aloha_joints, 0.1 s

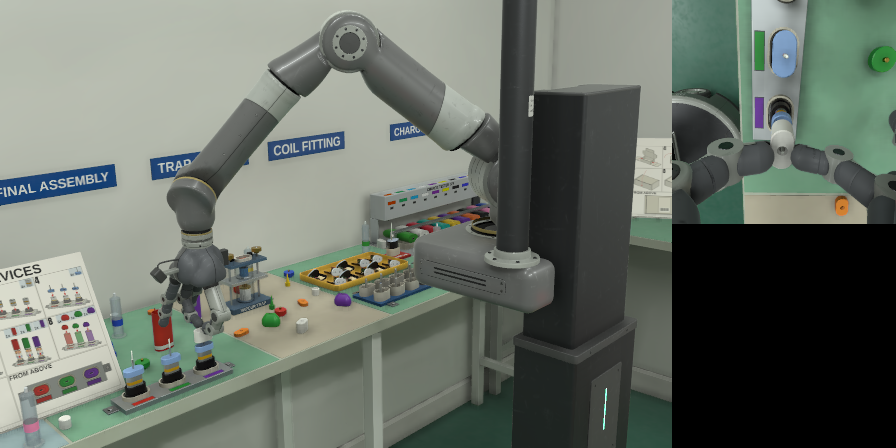R joints -53 43 -6 95 -10 47 35, 455 442 897, 4 -1 -100, 100 0 4, 13, tips 0 -20 158, 30 99 175, 0 16 160, -30 108 170. Torso joints 797. Base. Camera -697 1140 1434, 71 -66 -24, -68 -73 -3
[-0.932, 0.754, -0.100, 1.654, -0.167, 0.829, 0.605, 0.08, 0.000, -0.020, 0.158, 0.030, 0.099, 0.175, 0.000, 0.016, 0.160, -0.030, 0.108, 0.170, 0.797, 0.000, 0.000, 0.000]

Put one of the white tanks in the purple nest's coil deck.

[-0.931, 0.767, -0.098, 1.656, -0.162, 0.811, 0.609, 0.00, 0.000, -0.014, 0.154, 0.030, 0.099, 0.175, 0.000, 0.004, 0.154, -0.030, 0.109, 0.170, 0.797, 0.000, 0.000, 0.000]
